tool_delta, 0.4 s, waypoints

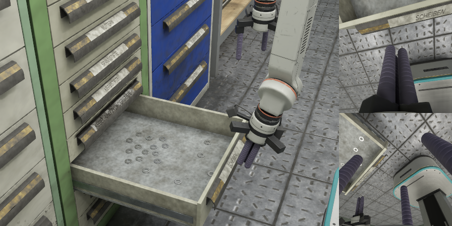R 287 636 1338, 0 100 0, 40 0 92, 116. L 204 769 966, -24 97 10, 40 0 92, 8. Camera 923, 0 54 84, 100 0 0

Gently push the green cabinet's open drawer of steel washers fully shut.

R500500500 L473522579499517500492
